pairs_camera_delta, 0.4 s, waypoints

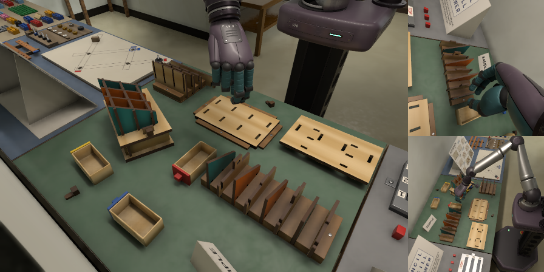R 66 -87 525, 2 72 69, 19 68 -71, 12, tips 15 33 124, 24 61 125, 6 60 126, -10 40 66, -21 39 60. Base. Camera 1277, -2 -72 -69

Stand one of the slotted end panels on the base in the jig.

position x=+4 y=+73 z=-4 rotation rx=-0.7 ry=-21.0 rz=-20.5 thumb thumb_x=+0 thumb_y=+0 thumb_z=+0 index index_x=+0 index_y=+0 index_z=-1 middle middle_x=+0 middle_y=+0 middle_z=+0 ring ring_x=+0 ring_y=+1 ring_z=+0 little little_x=+1 little_y=+0 little_z=+0
